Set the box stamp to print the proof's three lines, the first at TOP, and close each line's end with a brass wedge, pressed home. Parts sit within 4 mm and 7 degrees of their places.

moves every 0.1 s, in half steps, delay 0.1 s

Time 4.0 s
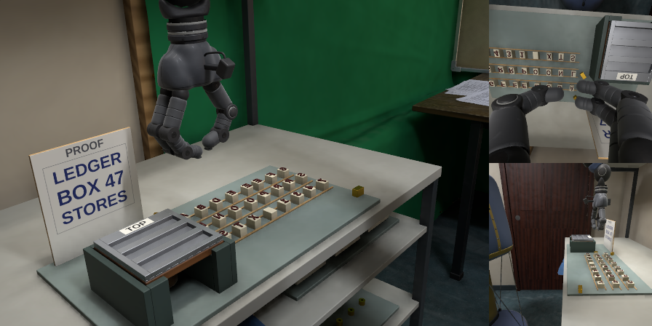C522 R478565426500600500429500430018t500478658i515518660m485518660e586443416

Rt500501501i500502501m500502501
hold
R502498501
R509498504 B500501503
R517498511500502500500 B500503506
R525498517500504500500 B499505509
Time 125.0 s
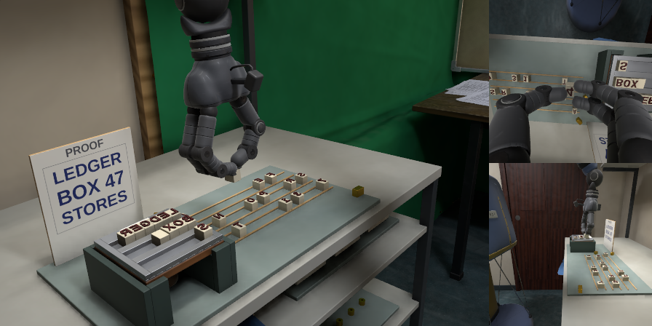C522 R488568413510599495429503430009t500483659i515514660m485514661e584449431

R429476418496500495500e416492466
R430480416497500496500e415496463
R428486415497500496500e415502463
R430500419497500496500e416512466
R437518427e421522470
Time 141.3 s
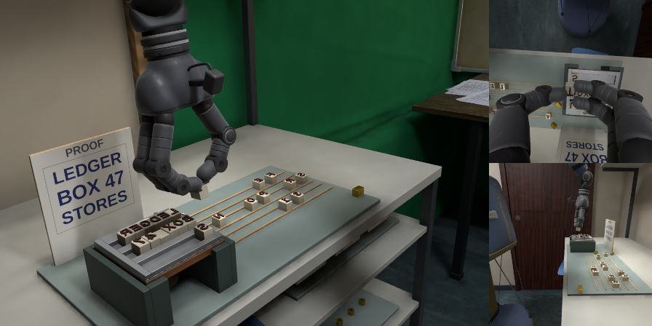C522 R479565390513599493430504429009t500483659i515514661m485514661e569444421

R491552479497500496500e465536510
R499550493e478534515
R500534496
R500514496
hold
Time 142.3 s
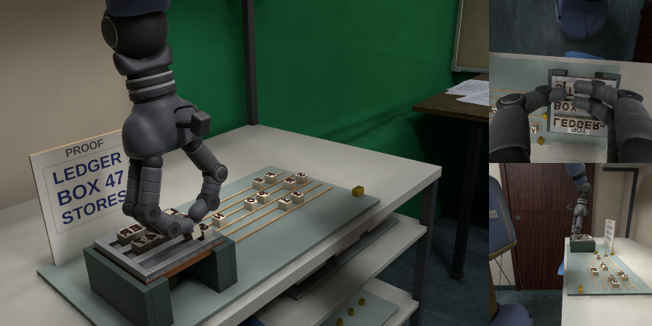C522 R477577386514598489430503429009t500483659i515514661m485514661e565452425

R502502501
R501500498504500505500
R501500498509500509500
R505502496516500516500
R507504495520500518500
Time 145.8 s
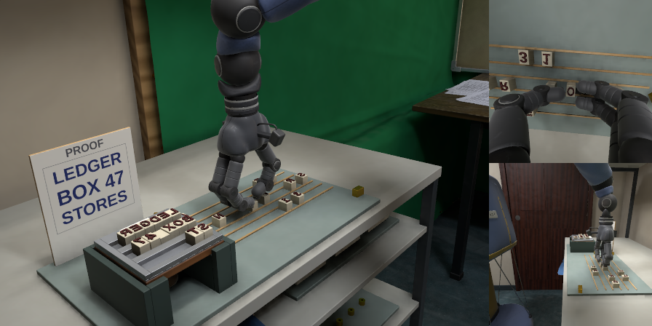C522 R498598447503600503430504429017t500480659i515519660m485519660e596468445

R499498497
hold
hold
hold
R497496496
hold
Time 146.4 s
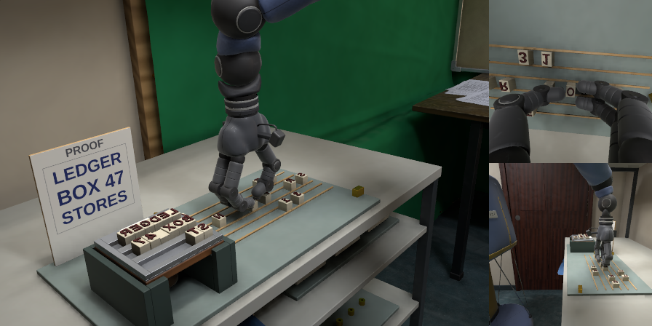C522 R498599447503600503430504429017t500480659i515519660m485519660e596468445

hold
hold
R501496498t500505500i500495500m500495500
R504496497500502500500
Ri500495500
R499498497t500503500i500495500m500495500
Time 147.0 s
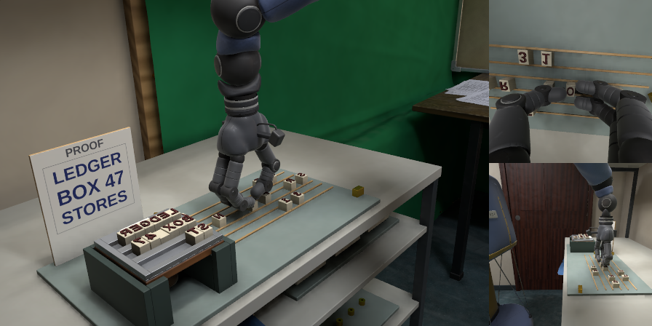C522 R498598447502600503429504430009t500484659i515516660m485516660e596468445

Rt500500499i500499500m500499500
R499498497t500502498i500498499m500498499
hold
Rt500504498i500497498m500497498
hold
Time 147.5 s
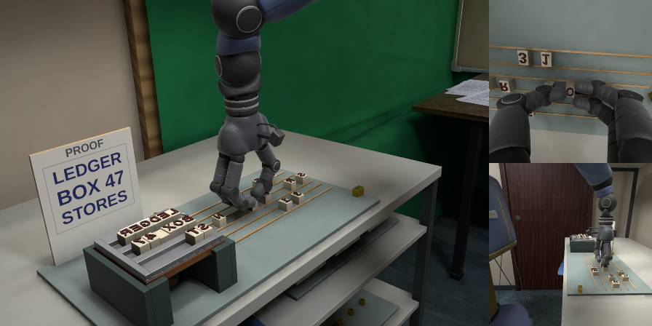C522 R498599447502600503429504430009t500483659i515515660m485515660e596468445

hold
R499480497m500497499
R498464492
R489446474499500497500
R481436451e478464477
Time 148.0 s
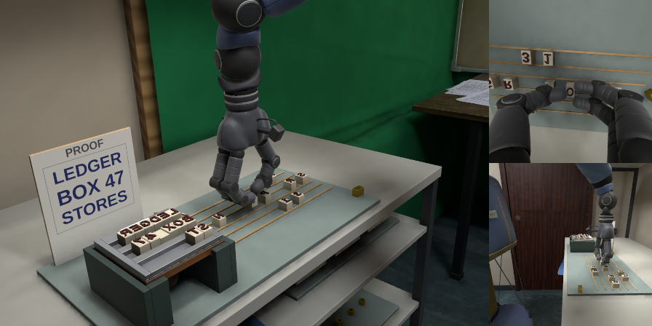C522 R498594446503600503429504430009t500483659i515515660m485515660e596465443

R472434430498500495500e468460471
R469436419497500494500e459464471
R467442414497500494500e453468470
R466446413497500494500e450472470
R466452411495500493500e447474469
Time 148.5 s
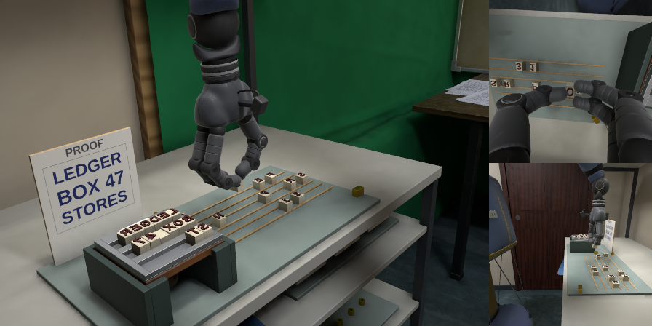C522 R491578427507600502429506429009t500483659i515515660m485515660e586454435

R466454408495500493500
R465456406496500491500e440462451
R465460406496500491500e438450439
R464466403495500493500e439462444
R464474403495500493500
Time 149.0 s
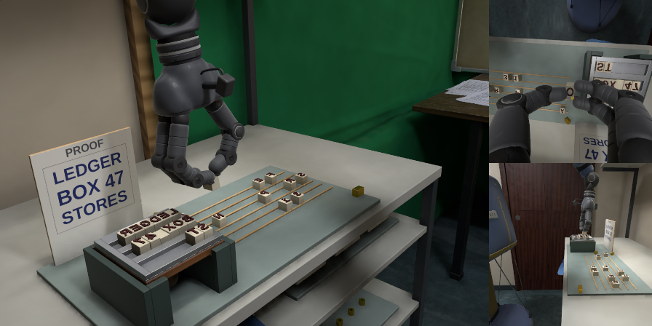C522 R483568405514599499430509429009t500483659i515515660m485515660e574445424

R466496411
R469516424496500495500
R480540448
R490552472497500496500e466532509
R500546488e478528511
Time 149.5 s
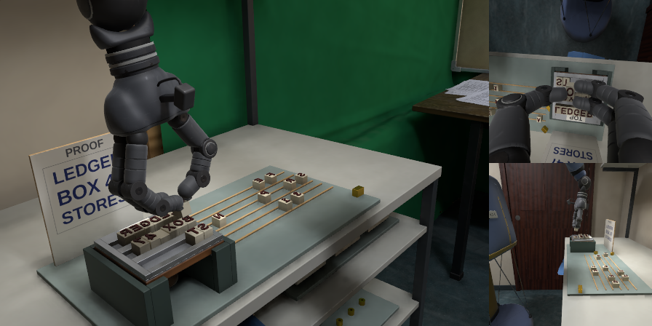C522 R474571384519598496430510429009t500483659i515515660m485515660e557447418

R500530496e490520510
R499514497
hold
R499498497
hold
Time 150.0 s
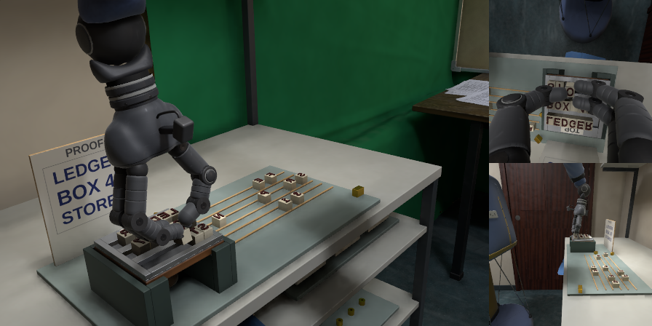C522 R474577383519598495431510429009t500483659i515515660m485515660e555449418

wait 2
R501502498
R503506499
R502506501
R502504501502502501500
R501500498504502505500
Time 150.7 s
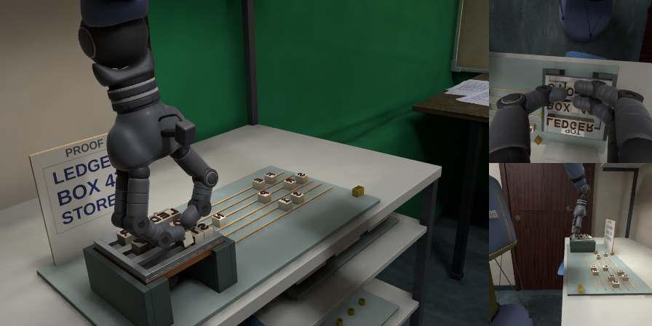C522 R475578383519598495431510429009t500483659i515515660m485515660e556450419

R502500496510500508500
R506502497517498514500
R507504495519500519500
R506502494513500514500
hold
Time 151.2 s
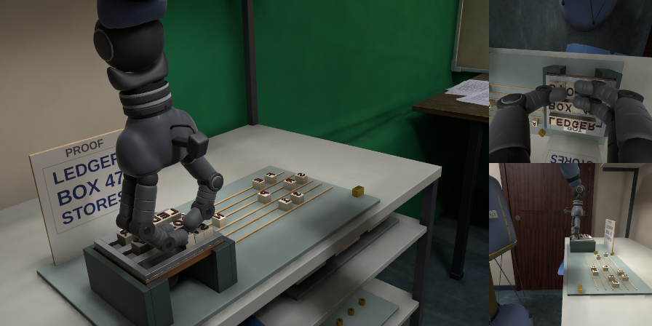C522 R476579384508599506429510430009t500483659i515515660m485515660e559448420

R499500497
hold
hold
Rt500502499i500498499
R500498496t500501500i500499500m500499500
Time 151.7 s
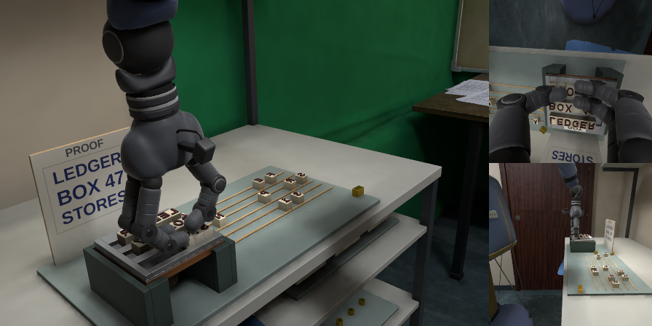C522 R476580384508599507429510430009t500483659i515515660m485515661e559448420

Rt500499500i500501500m500501500
R500496496t500498500i500503500m500503500
R501482498t500496500i500504500m500504500
R504466505m500504500e519482494
R516460529499500502500e541480504
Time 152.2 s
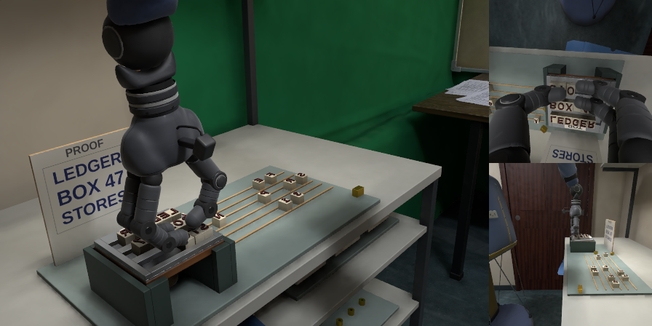C522 R476576384508599507429510430015t500480659i515518660m485518661e561446419

R529468555e559488521
R541484579499500502500e569502536
R546500591499500502500e576510541
R549508595498500504500e576518544
R549512595498500504500e575520541
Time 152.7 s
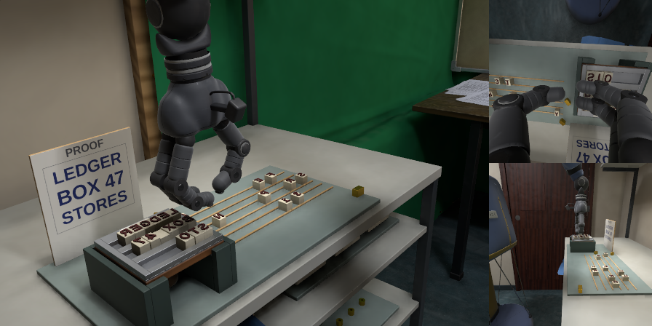C522 R487573405505600505429507430017t500480659i515519661m485519661e581446428

R549516593e572524539
R549520593499500502500e569526536
R549522593498500504500e568530535
R549522593e567530532
R549524593499500502500e562530529
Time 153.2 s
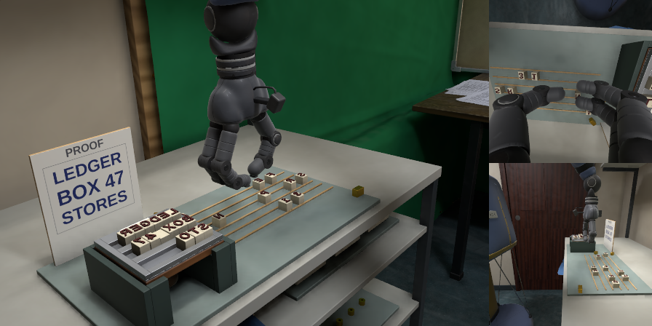C522 R500579431502600503429503430017t500480659i515519661m485519661e600453437

R548524592498500504500e562536529
R549528590e564560542
R549530590501500503500e560566540
R547534589499500502500e550552530
R544534583e540538519
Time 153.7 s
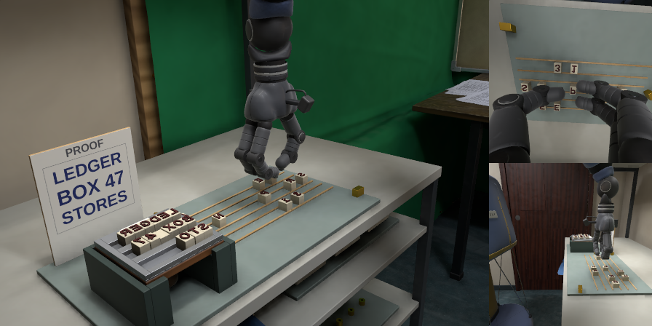C522 R513588457499600500429500430017t500479659i515519661m485519661e616465445

R536538568502500501500e532542520
R526540548502500501500e527560526
R513536526e514554524
R504528509
R497512496
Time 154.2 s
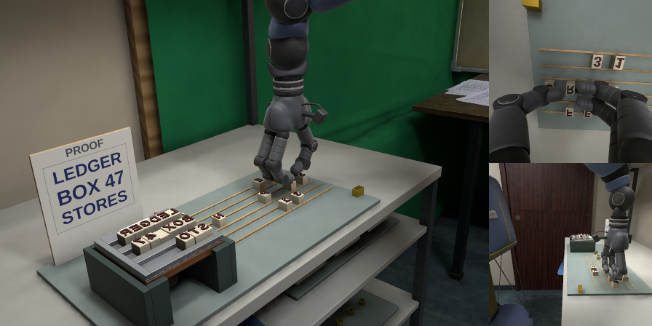C522 R519597469499600500429499430017t500479659i515519661m485519661e622475450

hold
R500498496
hold
hold
hold
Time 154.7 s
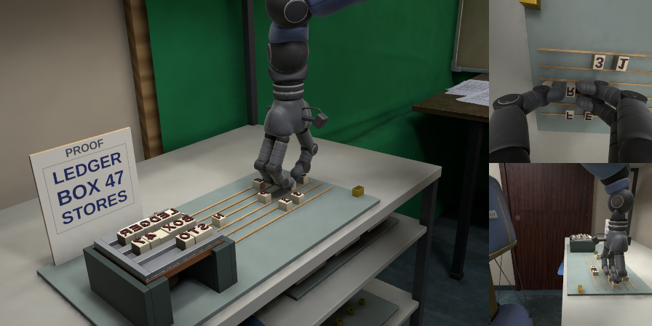C522 R519599468499600500429500430017t500480659i515519661m485519661e621476450

hold
hold
R497496496500498500500t500506500i500494500m500494500
hold
Rt500506500
Rt500501500m500494500
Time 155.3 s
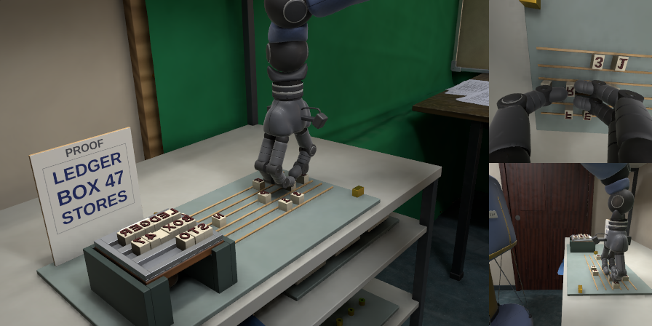C522 R519598468499600500429499429009t500484659i515515661m485515661e621476450

Rt500501498i500498498m500498498
Rt500502497i500496497m500497497
Ri500497498
Rt500504498
Rm500497499
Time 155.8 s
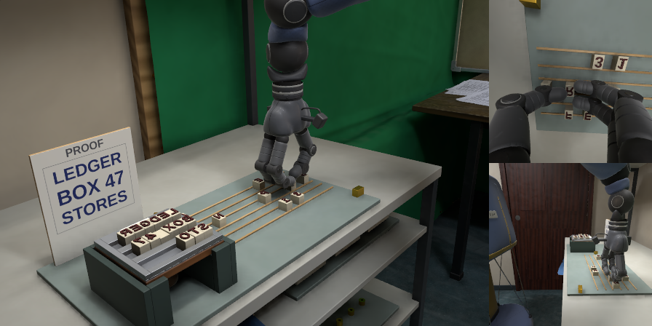C522 R519599468499600500429499429009t500483658i515514660m485514660e621476450

hold
R500494496
R498482495
R496466491
R485448474
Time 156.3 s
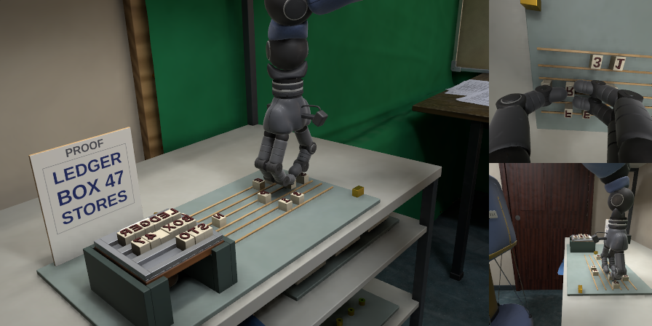C522 R518595468499600500429499429009t500483659i515514660m485514660e622475450

R474438452499500497500
R464438432497500496500e463464484
R458442422497500496500e457464483
R456446417497500496500e452468483
R455448416497500496500e449470481
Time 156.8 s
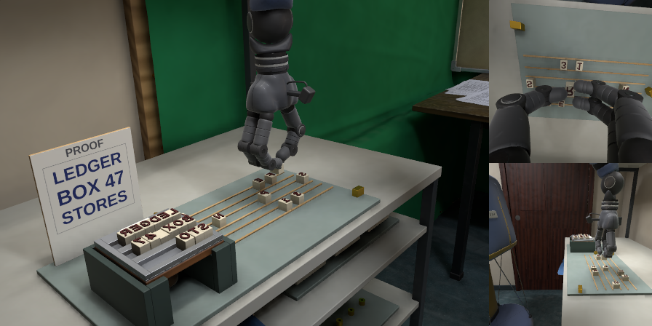C522 R510582453501600500429500429009t500483659i515514660m485514660e616467446

R454452413497500494500e443466478
R454452413497500494500e438444464
R452454412496500495500e438444459
R453456411496500495500e440460467
R453460411496500495500e439478474
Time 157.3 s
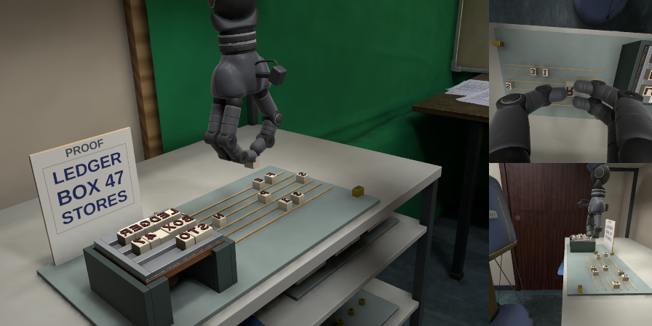C522 R497568427506600497429502429009t500483659i515514660m485514660e597452436

R452462412496500495500e436482474
R451466410496500495500e435466460
R451466407496500495500e434452446
R451470405497500494500e433466452
R451478407e434488466
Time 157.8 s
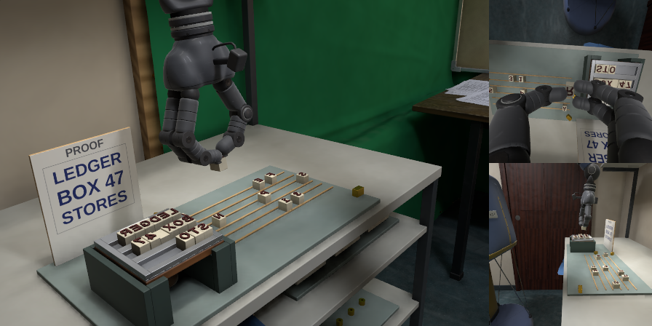C522 R485561406510599494430503429009t500483659i515514660m485514660e584443427

R451490407497500496500e433500473
R451504410496500495500e429510475
R459530421e432524488
R467552439496500498500e438538500
R482564463e454546514
